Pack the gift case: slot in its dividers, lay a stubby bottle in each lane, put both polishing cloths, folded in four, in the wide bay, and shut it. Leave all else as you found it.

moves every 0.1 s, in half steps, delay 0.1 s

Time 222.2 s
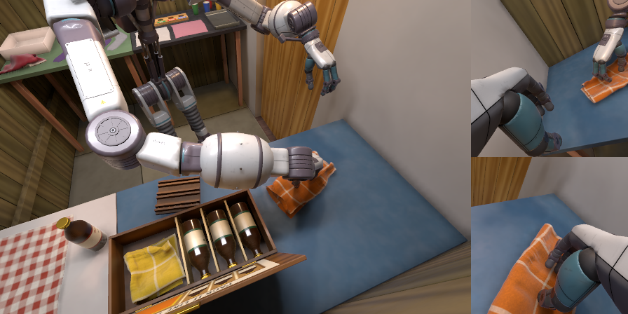C552 R552671359499600499577501564041t521527653i530589655m506588654e427588338 L573627436510598486443517580046t521475653i530409655m506409654e531613571

Rt500505500i500495500m500495500
R498508499t500505500i500494500m500495500
Rt500506500m500495500
Rt500506500i500494500m500495500
Rt500506499i500494499m500495500
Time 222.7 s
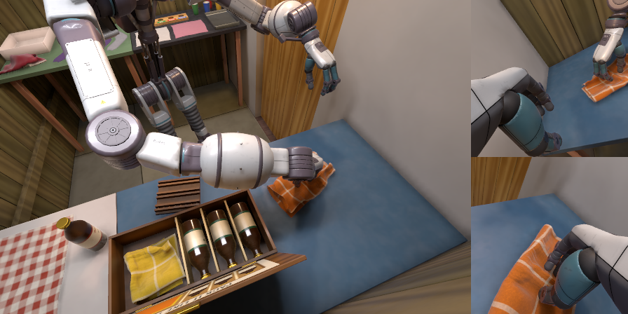C552 R552671359499600499577501564030t521532654i530583655m506581654e427588338 L573627436510598486443517580046t521475653i530409655m506409654e531613571

Rt500507499i500494499m500495500
Ri500494500m500495500
Rm500495500
Rt500504500i500496500m500495500
Rt500504500i500494500m500495500
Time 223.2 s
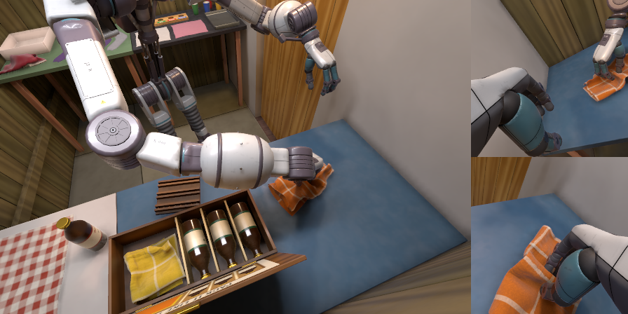C552 R552671359499600499577501564016t521538653i530576655m506574654e427588338 L573627436510598486443517580046t521475653i530409655m506409654e531613571

Rt500504500i500494500m500495500
Rt500505500i500495500m500495500
R498510499t500505500i500494500m500495500
Rt500506500i500494500m500494500
Rt500502499i500493499m500494499
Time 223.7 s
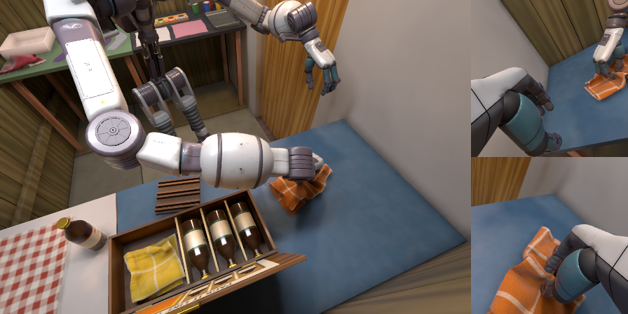C552 R552671359499600499577501564007t521541654i530570655m506567655e427588338 L573627436510598486443517580046t521475653i530409655m506409654e531613571

R498510499i500492499m500494499
Rt501509497i500495498m500498498
Rt502520494i499489495m501495497
Rt503530490i499484492m501492496
Rt504533488i499483491m501491496
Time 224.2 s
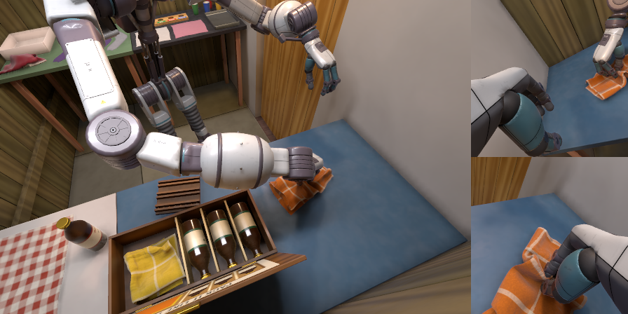C552 R552671359499600499577502564000t521543653i529563655m506563654e427588338 L573627436510598486443517580046t521475653i530409655m506409654e531613571

Rm501490495
hold
hold
hold
R500488500
R500464500
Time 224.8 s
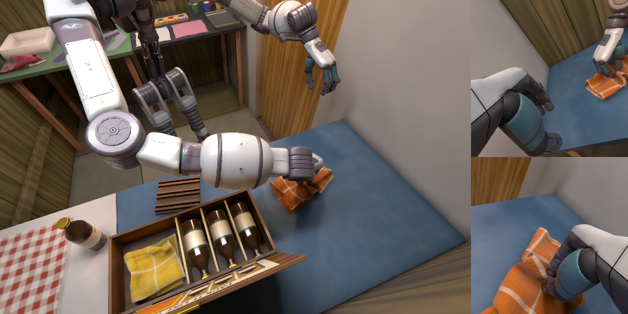C552 R552671359499600499577502564000t521545653i525565655m507564655e427588338 L573627436510598486443517580046t521475653i530409655m506409654e531613571

R500436500
R498418499m500490495e491456479
R495410497e490450476
R491408495e488452477
R486408492e480454478
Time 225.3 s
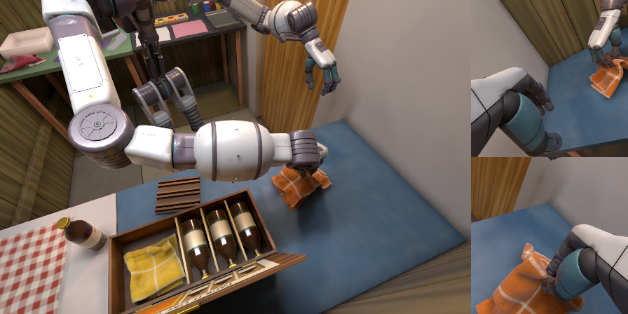C552 R552653358499600498577502564000t521545653i525565655m506563654e425579333 L573626436510598486443517580046t521475653i530409655m506409654e531613571

R478406486i503480491e476452477
R469406478e465454476
R459412468502504501500e455458475
R444430453502508501500e438464472
R433448440502512501500e426472472
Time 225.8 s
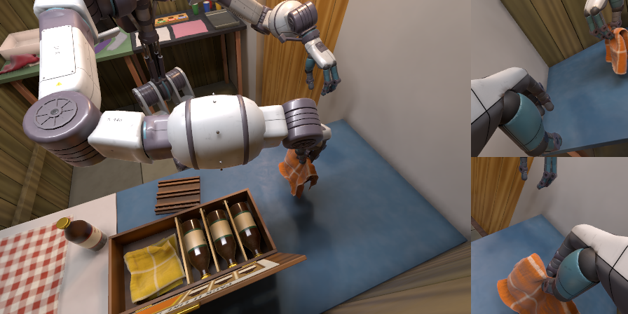C552 R545628353499600499577502563000t520545653i525565655m506563654e416566327 L573627436510598486443517580046t521475653i530409655m506409654e531613571

R427470429502516501500e417482476
R426484427502518501500e413488479
R425492426500518500500e413490483
R425496426500518500500e413494488
R425492426500518500500e415490492
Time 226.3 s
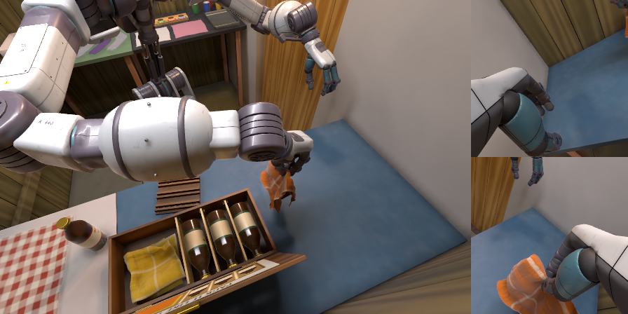C552 R525620335499600499586501551000t520545653i525565655m506563654e393561321 L573627436510598486443517580046t521475653i530409655m506409654e531613571

R421496428502518501500e418492495
R419498432502516501500e416494499
R415498434500514500500e417492501
R410504443500510500500e415494505
R407504450e414494509
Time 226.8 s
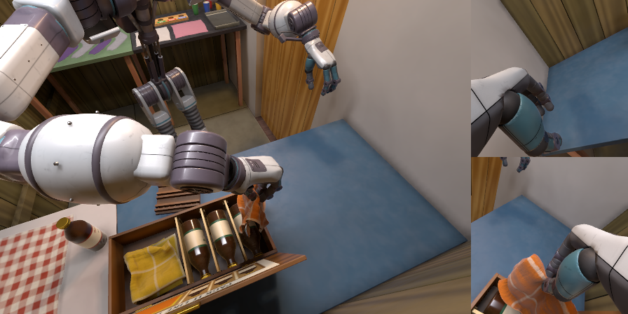C552 R504619316500600500593500538000t520545653i525565655m506563654e370559319 L573627436510598486443517580046t521475653i530409655m506409654e531613571

R404504458500502500500e417494513
R402504461e418494516
R403508464e424494517
R411508466e431494516
R432504474e448494515
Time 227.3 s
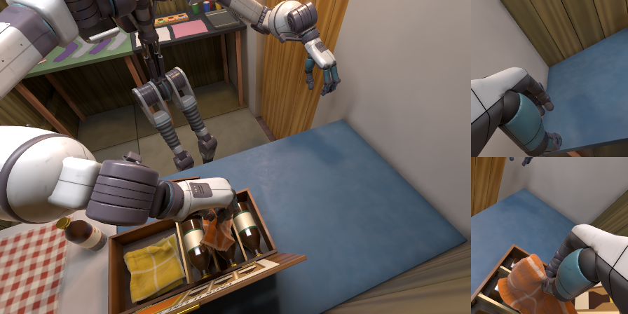C552 R478620305500600499594500535000t520545653i525565655m506563654e347557323 L573627436510598486443517580046t521475653i530409655m506409654e531613571

R452506483e467496509
R478500490
hold
hold
hold
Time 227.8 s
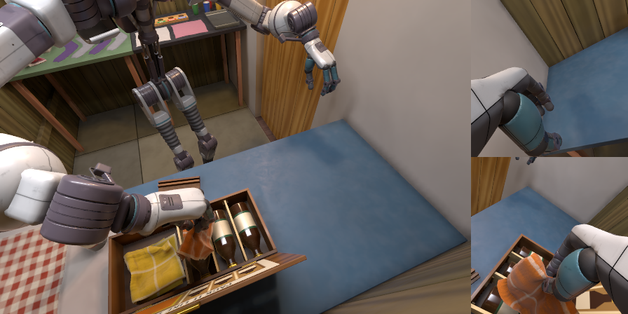C552 R467621300500600500594500535000t520545653i525565655m506563654e339556325 L573627436510598486443517580046t521475653i530409655m506409654e531613571

hold
hold
hold
hold
R500500500
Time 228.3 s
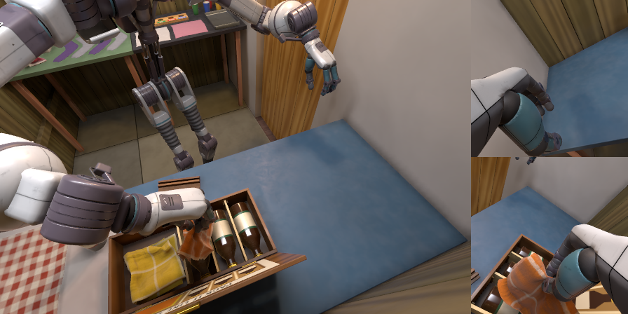C552 R467621300500600500594500535000t520545653i525565655m506563654e339556325 L573627436510598486443517580046t521475653i530409655m506409654e531613571

hold
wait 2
R500510500503500495500
R500520500505500487500
R497534501510500478500
R490544497510500474500
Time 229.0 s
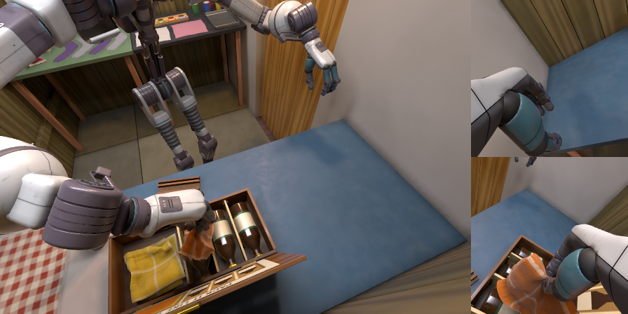C552 R467623301504600502593496535000t520546653i525565655m506563654e338558326 L573627436510598486443517580046t521475653i530409655m506409654e531613571

R462554486507500479500
R434552475
R417546467500502500500
R415542468499502506500e461490517
R418540470498500508500e470488513
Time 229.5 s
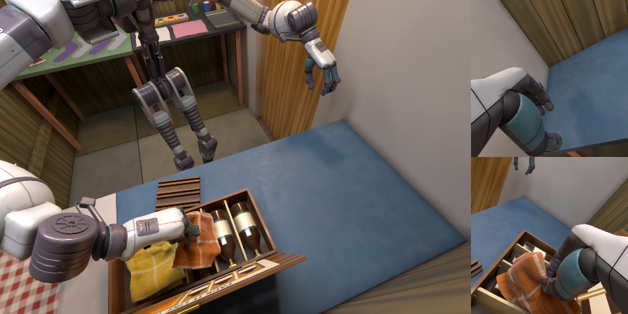C552 R456635296517598507592481535000t520546653i525565655m506563655e327562331 L573627436510598486443517580046t521475653i530409655m506409654e531613571

R428536473498500508500
R445532479496500507500
R460524485497500505500
R481512494
hold
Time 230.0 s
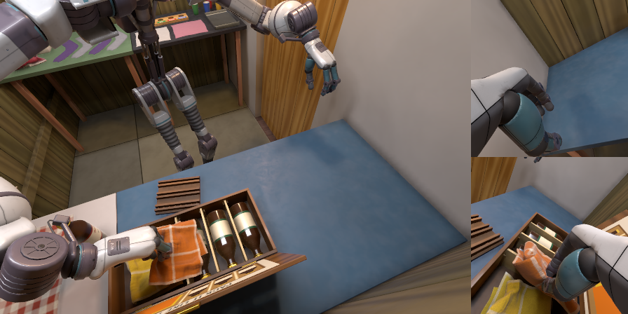C552 R438644290512599504593487535000t520546653i525565655m506563655e321561334 L573627436510598486443517580046t521475653i530409655m506409654e531613571

hold
hold
hold
R487508495499500502500
R474518490499500506500
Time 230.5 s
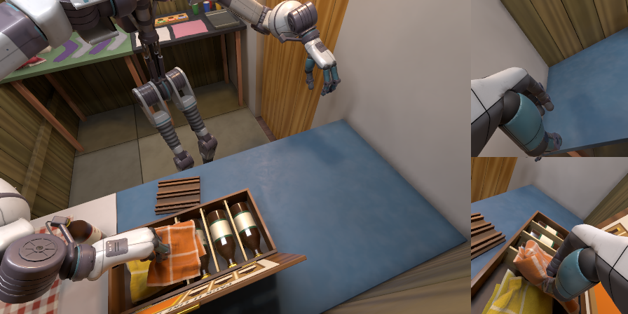C552 R438645290511599504593488535000t520546653i525565655m506563655e321560334 L573627436510598486443517580046t521475653i530409655m506409654e531613571

R460526485498500508500
R454530484498500508500
R452530483496500507500
R454528484495500509500
R460528485496500511500
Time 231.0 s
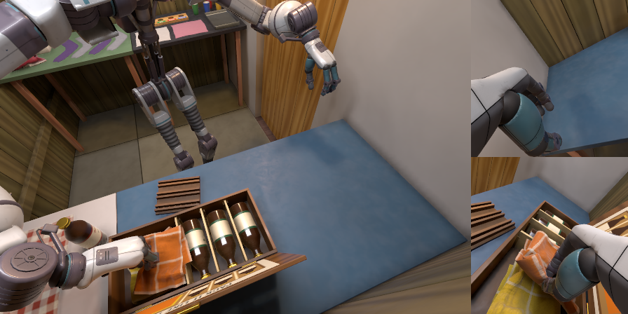C552 R427651286505600502593494535000t520546653i525565655m506563654e318561335 L573627436510598486443517580046t521475653i530409655m506409654e531613571

R468530487496500511500
R483532493496500511500
R494532499496500511500
R500532500497500510500e517502491
R500526500497500510500e513500493
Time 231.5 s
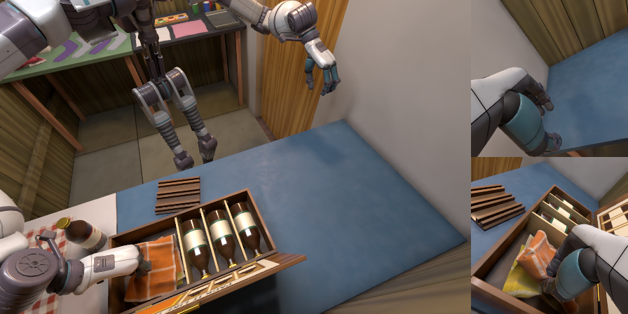C552 R420660283496600499593505535000t520546653i525565655m506563654e319562335 L573627436510598486443517580046t521475653i530409655m506409654e531613571

R503514499497500505500
hold
hold
hold
hold
Rt504530488
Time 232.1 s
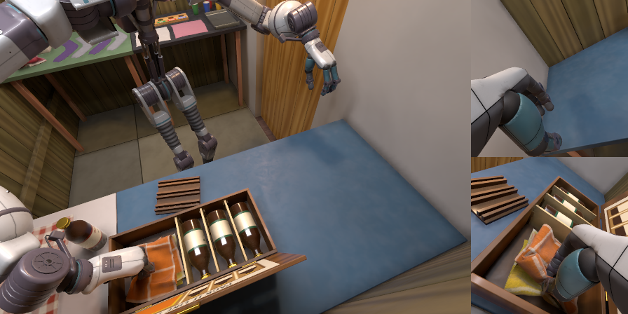C552 R420663283492600497593509535000t520546653i525565655m506563654e321562334 L573627436510598486443517580046t521475653i530409655m506409654e531613571

R500498500t503521492i504487494m500497497
Rt502504498i504503499m500508499
R500496500t501492500i503513500m500517501
Rt499488500i501515500m500515500
R500496500t499486501i501514500m500511501
R500496500t499494500i501505500m500504500
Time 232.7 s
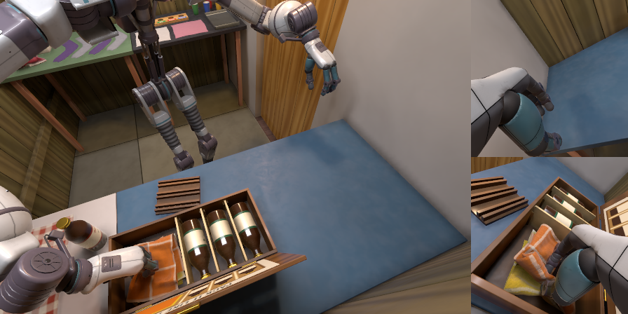C552 R420662283492600497593509535019t522539653i530578654m506578654e321562334 L573627436510598486443517580046t521475653i530409655m506409654e531613571

R500492500
R503478502t500501500
R507460504
R511436504
R513420505500502500500
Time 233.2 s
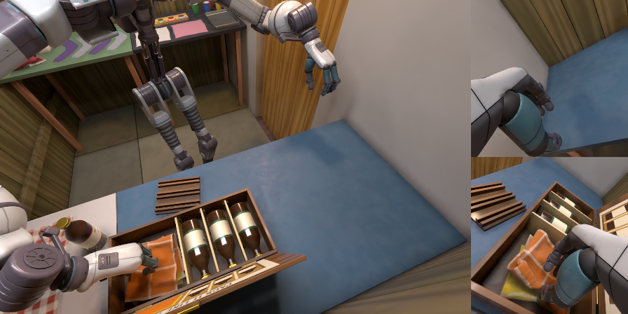C552 R421656283492600497593509535025t521535653i530581654m506581654e320560335 L573627436510598486443517580046t521475653i530409655m506409654e531613571

R519410506501512498500
R524412506502524497500
R525424505501532494500
R523438504502536492500
R520450505502536492500
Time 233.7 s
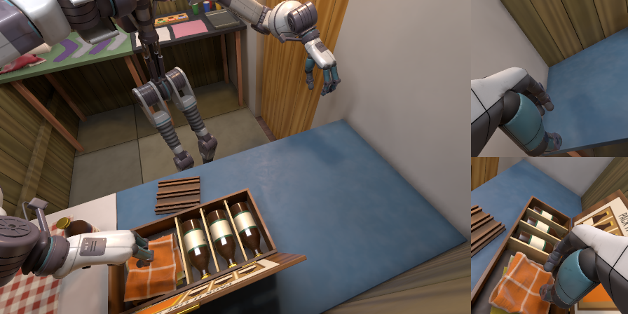C552 R427634285494600498598506517025t521535653i530581654m506581654e314554337 L573627436510598486443517580046t521475653i530409655m506409654e531613571

R520456505500532491500
R516466504501526494500
R510476503500518496500
R506488501
R502496501501502498500
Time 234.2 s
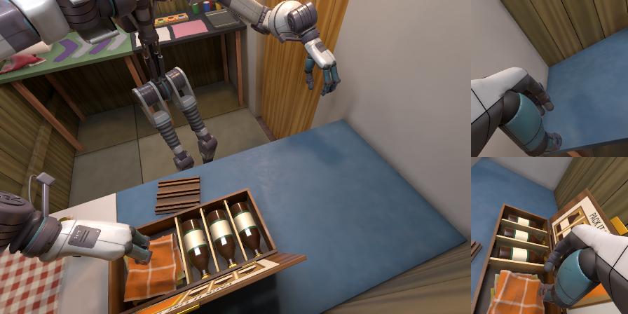C552 R431624286499600500600501493025t521535653i530581654m506581654e310551340 L573627436510598486443517580046t521475653i530409655m506409654e531613571

hold
hold
hold
R506492497498508499500t500497500i499502500m500503500
R517482494498516499500t500494500i499505500m500506500
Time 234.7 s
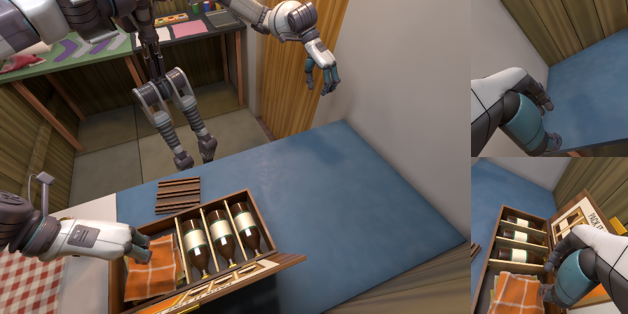C552 R431624286500600500600500492025t521535653i530581654m506581654e309551340 L573627436510598486443517580046t521475653i530409655m506409654e531613571

R529468489497524496500
R535460487496532495500m500503500
R540454486496536495500
R543452485496538495500e519492487
R543454485496538495500
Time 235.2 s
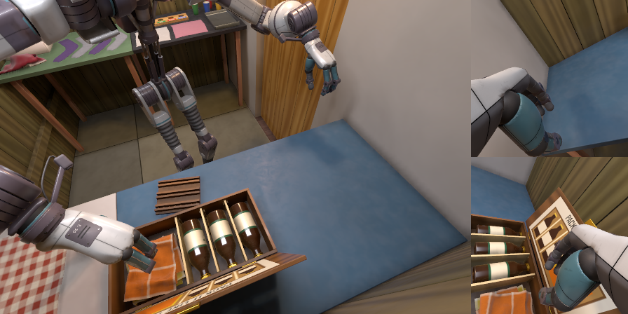C552 R440614282503600497594496465036t521530653i529586654m506586654e311550339 L573627436510598486443517580046t521475653i530409655m506409654e531613571

R543452485496538495500
R542454487496536495500
R543454485496536495500
R541454484496538495500
R543454485496538495500
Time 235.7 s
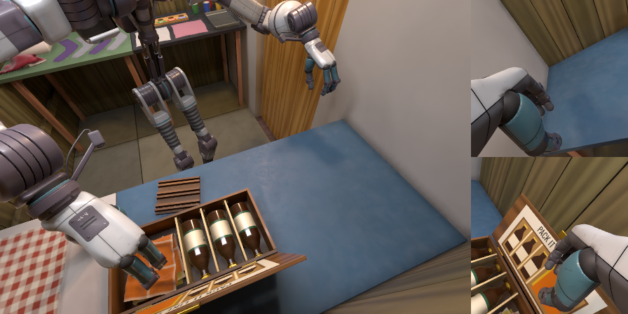C552 R451602278506600492576491435036t521530653i529586654m506586654e318550335 L573627436510598486443517580046t521475653i530409655m506409654e531613571

R543454485495538497500
R545456482495538497500
R548458472495538497500
R551462458495538497500e579500469
R555476439497530498500e583500471
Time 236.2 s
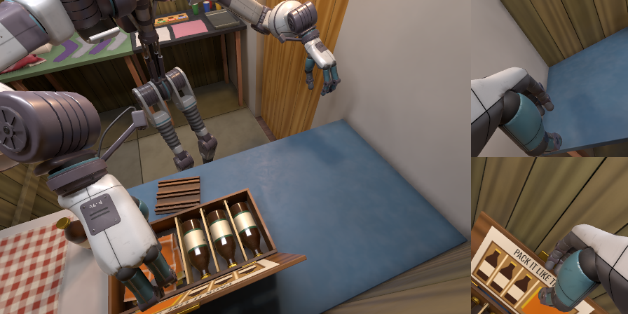C552 R463589271506599486548485413036t521530653i529586654m506586654e332551328 L573627436510598486443517580046t521475653i530409655m506409654e531613571

R551488425497522498500e581504474
R537506434498512499500e560508483
R521508450
R507504474
R499504493
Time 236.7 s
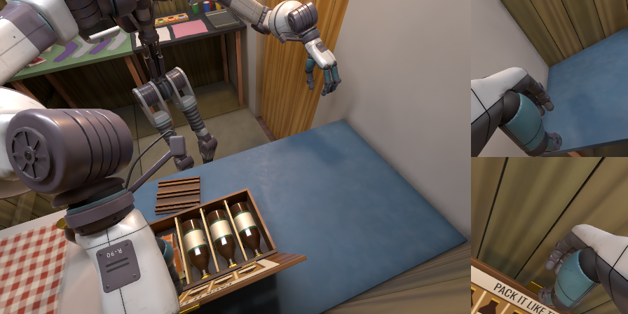C552 R474587255506599484535483408036t521530653i529586654m506586654e350552322 L574627435510598486443517580046t521475653i530409655m506409654e531613571

hold
R500500500
hold
hold
hold
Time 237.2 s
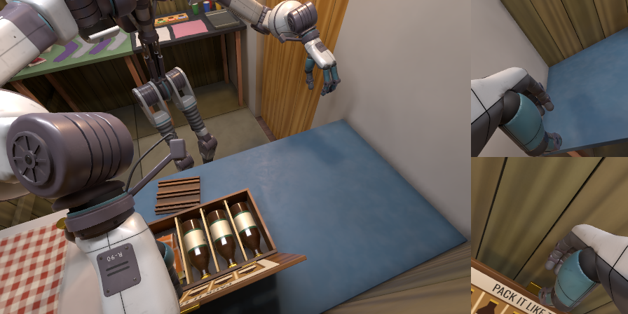C552 R474588255506599484535483408036t521530653i529586654m506586654e350552322 L573627436510598486443517580046t521475653i530409655m506409654e531613571

R498502499
hold
R500500500
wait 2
R500514500t500504500i500498500m500497500
R500528500t500505500i500496500m500495500
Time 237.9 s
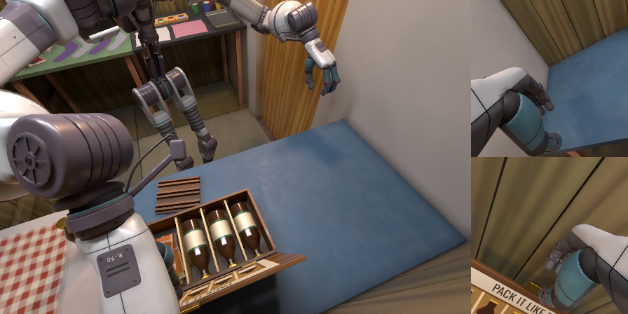C552 R474588255506599484535483408036t521530653i529586654m506586654e350552322 L573627436510598486443517580046t521475653i530409655m506409654e531613571

R500538500m500495500
R500540500t500504500i500496500m500495500
R500538500t500503500i500496500
R498530503t500501500i501500500m500499500
R492514518497500498500t501508498i500495499m500497499
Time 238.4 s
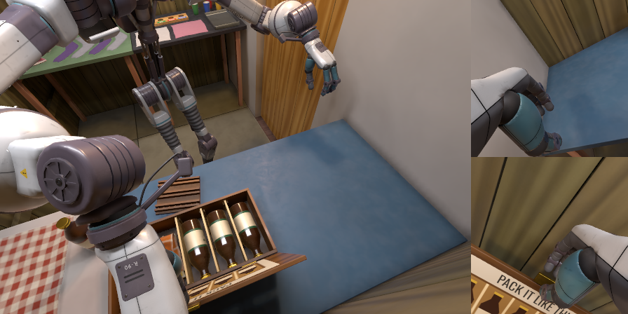C552 R474598255506599484535483408023t521536653i529580654m506579654e350555322 L573627436510598486443517580046t521475653i530409655m506409654e531613571

R485498540492500498500t500501500i500499500m500499500e468494507
R476488562489500496500t500503500i500498500e455492511
R469490579487500495500t500506499i500495499m500497499e446496515
R467496587485500494500t501510497i500493498m500496498e444498519
R467502587485500494500t500497501i500501501m500501500
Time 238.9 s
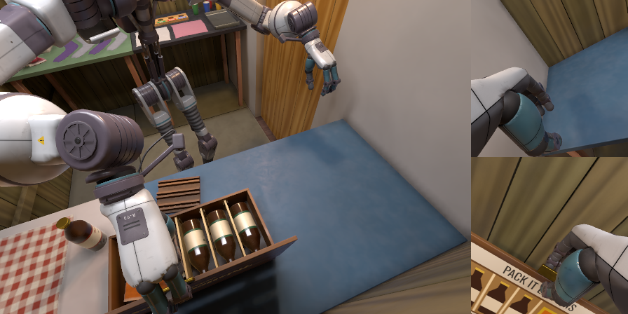C552 R468597269509596474534473410014t522542652i530576654m506577654e340555325 L573627436510598486443517580046t521475653i530409655m506409654e531613571

R467512587487500495500
R468522585487500495500
R469528584486500497500i500501500
R468534581486500497500
R470542577487500495500e477510512
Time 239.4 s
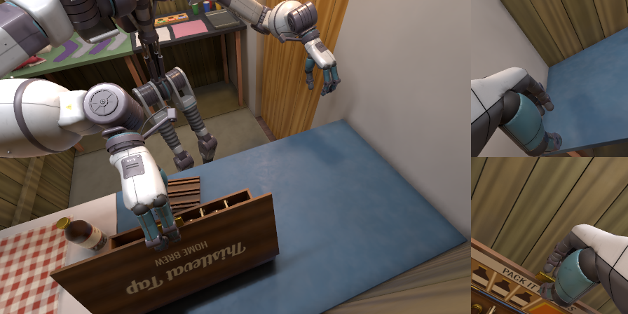C552 R460601292515591460532458415021t522537653i530578655m506579654e328557330 L573627436510598486443517580046t521475653i530409655m506409654e531613571

R472548574487500495500e485512510
R474554568489500496500
R475558564489500496500
R477568561490502497500
R479572555490502497500t499502499
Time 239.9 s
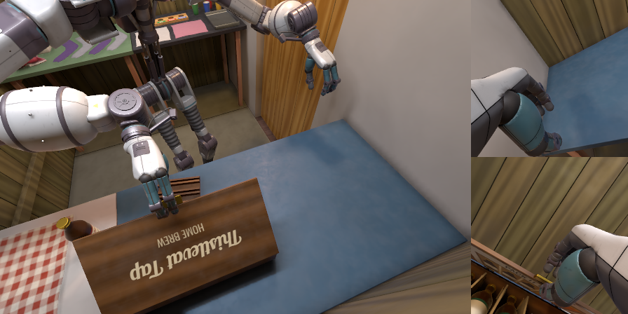C552 R453614311519584450530446421022t522536654i530578655m506579654e323561333 L573627436510598486443517580046t521475653i530409655m506409654e531613571

R482574549492500498500
R482578545491500500500e512538502
R486580538492500498500e518540501
R488578530492500498500t500502500e519542504
R492570523494500499500e516542504
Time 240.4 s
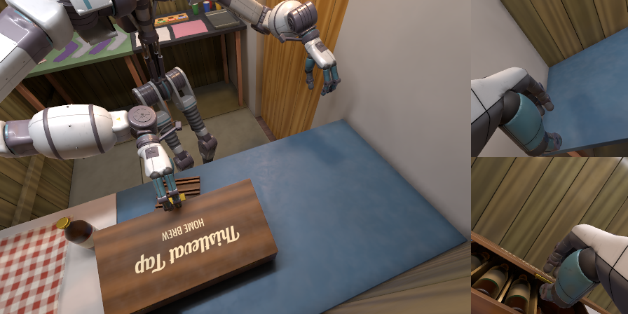C552 R448635323522579443528439426022t521537653i530578655m506579654e325572334 L573627436510598486443517580046t521475653i530409655m506409654e531613571

R494558515494500499500e514534503
R496552511497500498500e514528503
R496540507497500498500t500503499
R498526503
R499518502498500499500
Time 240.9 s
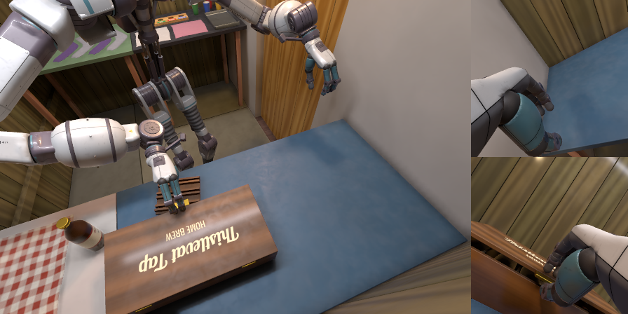C552 R447648326523576439527435429021t521537653i530578655m506579654e329581335 L573627436510598486443517580046t521475653i530409655m506409654e531613571

R499508502
R499508502
R500508500
R500508500
R500506500m500499500
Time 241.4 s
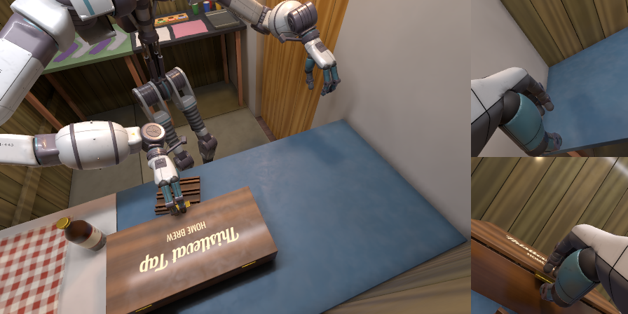C552 R447651326523575438527434430022t521537653i530578655m506579654e330583336 L573627436510598486443517580046t521475653i530409655m506409654e531613571

R500506500497500501500
R499508502
R499510502500500500500 L500500500
Rt500503500
Rm500497500
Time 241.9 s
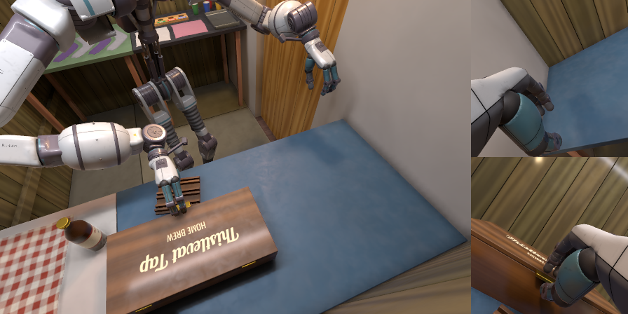C552 R447652326523574437526433431021t521538653i530579655m506581655e330584336 L573627436510598486443517580046t521475653i530409655m506409654e531613571

hold
Rm500496500
Rt500499500i500502500m500497500
R499504497t500495500i500506500m500501500
R500502500t500490500i500509500m500506500
R497500510t500490500i500508500m500508499
R492496523m500508499
R491488536504500500500t500497500m500503500
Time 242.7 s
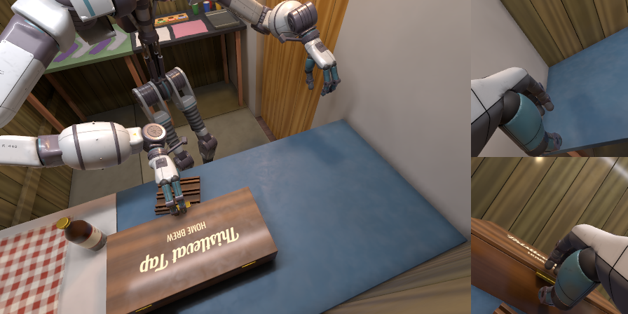C552 R446652328523574437527433431038t521529653i530588655m506587654e330584336 L573627436510598486443517580046t521475653i530409655m506409654e531613571

R496478539510500503500e502494497
R512464532517500507500e510484490
R529452521525500509500e516478484
R538446514528500511500e521474482
R539448513530500512500
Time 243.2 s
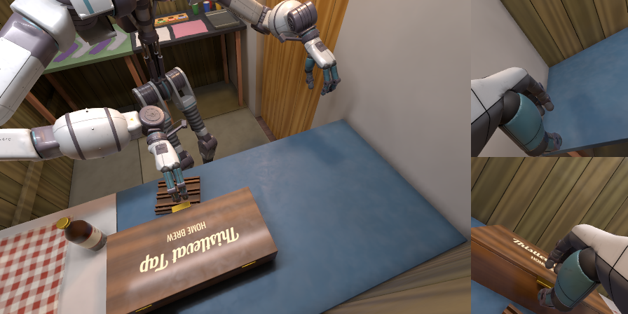C552 R449644336519584449530445422041t521527653i530589655m506589655e331582335 L573627436510598486443517580046t521475653i530409655m506409654e531613571

R538446510528500511500
R534454510526500510500
R526464507521500507500
R516476504513500505500
R508488502
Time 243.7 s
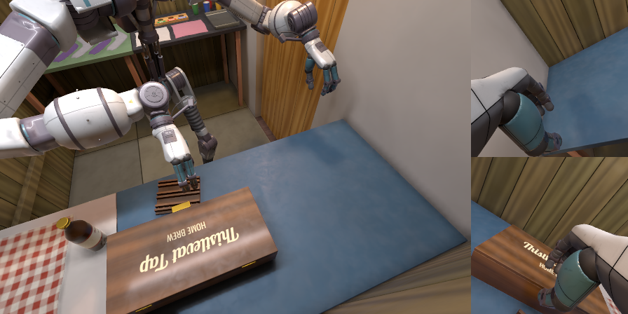C552 R457633340511595469533467412041t521527653i530589655m506589655e338576330 L573627436510598486443517580046t521475653i530409655m506409654e531613571

R502496501502500501500
hold
hold
R500500500
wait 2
R500498500
hold
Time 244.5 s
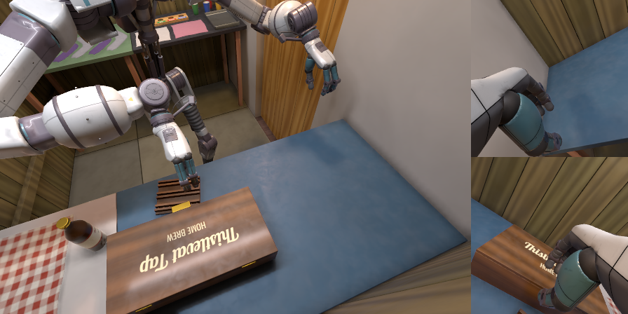C552 R457632340510595471534469411041t521527653i530589655m506589655e339576330 L573627436510598486443517580046t521475653i530409655m506409654e531613571

hold
hold
hold
hold
hold
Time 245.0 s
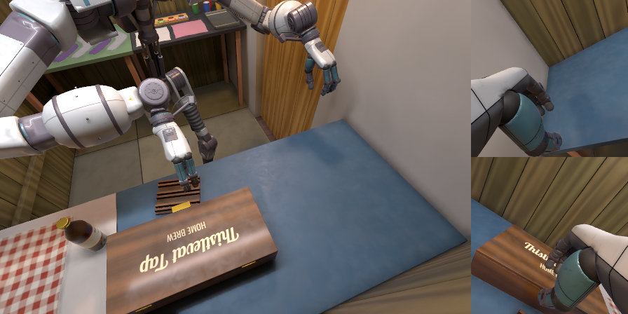C552 R457632340510595471534469411041t521527653i530589655m506589655e339576330 L573627436510598486443517580046t521475653i530409655m506409654e531613571

hold
hold
hold
hold
hold
